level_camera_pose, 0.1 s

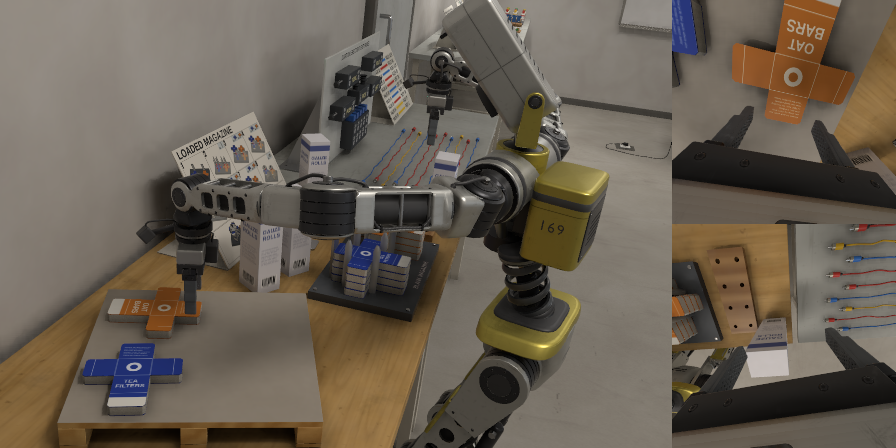R 315 528 1863, 0 100 0, 14 0 99, 110. L -212 671 1133, 1 100 0, -8 0 100, 82. Base. Camera 771, 4 40 91, 100 -9 0
R579632716500600500514500599110 L447668533501600500492500600082 B500500500

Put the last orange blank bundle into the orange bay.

L447673533500600500491500600082
